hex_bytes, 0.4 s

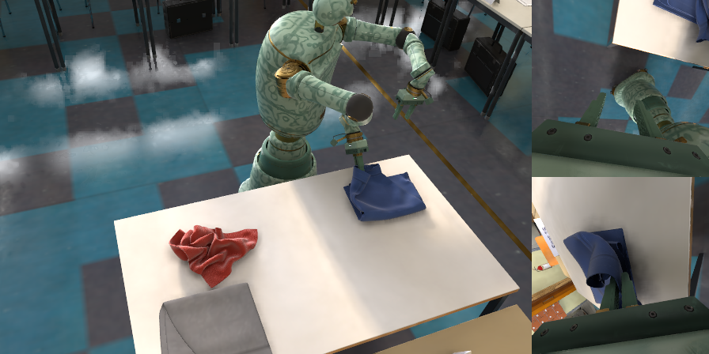R 428 1296 1370, 23 73 -64, -23 68 70, 7. L 623 1210 1624, -17 98 -5, -93 -18 -31, 50. Base. Camera 2150, 3 70 71, 100 -4 0

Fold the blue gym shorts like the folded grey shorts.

80782280A82D7ED801F188008008008008008008A8800800800
